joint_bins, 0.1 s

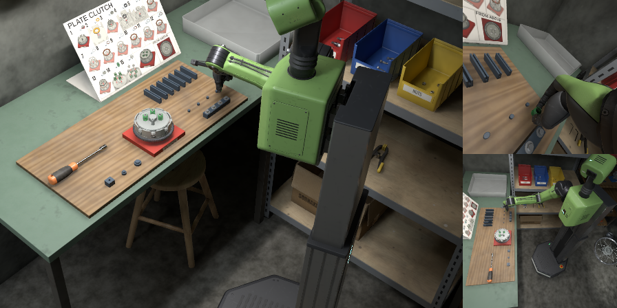R joints 7 37 98 -100 80, 442 -468 913, 0 0 -100, 12 -99 0, 5, tips 15 31 124, 16 59 125, 7 44 65, -10 42 58. Torso joints 789. Base. Camera -230 1237 2317, 25 -68 -69, -93 -37 4

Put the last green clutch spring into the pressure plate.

129 129 130 126 127 0 128 128 128 128 128 128 128 128 128 128 128 128 128 128 128 128
